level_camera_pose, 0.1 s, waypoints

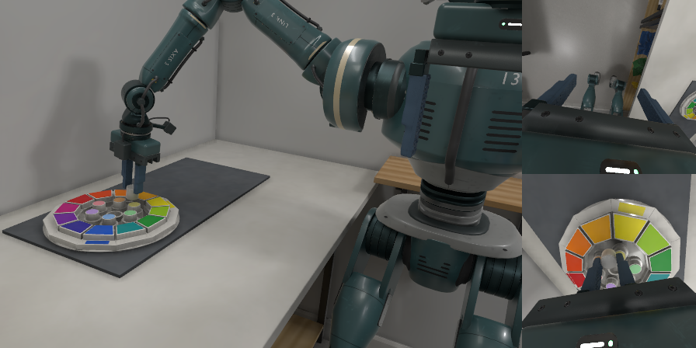R -272 353 888, -10 99 6, 84 12 -53, 27. L 198 88 343, 0 100 0, -85 0 52, 110. Base. Camera 1215, 2 32 95, 100 -7 0
R432588472490599506584512447027 L550522336500600500415500552110 B500500500

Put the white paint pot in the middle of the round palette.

R425591461487599508583515447000
